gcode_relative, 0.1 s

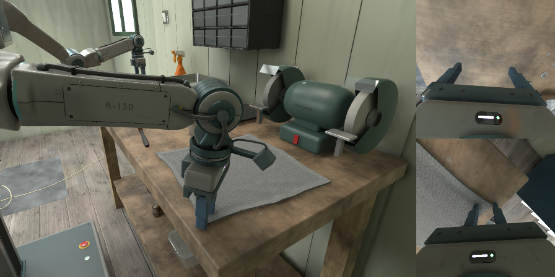R 416 -722 16, -5 7 -100, -77 -64 -1, 32. L 684 464 66, 0 0 -100, 0 -100 0, 110. Camera 230 -1034 327, 48 78 -40, 85 -53 -1

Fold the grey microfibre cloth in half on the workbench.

T2 G91 G1 X0.1 Y-0.3 Z0.1
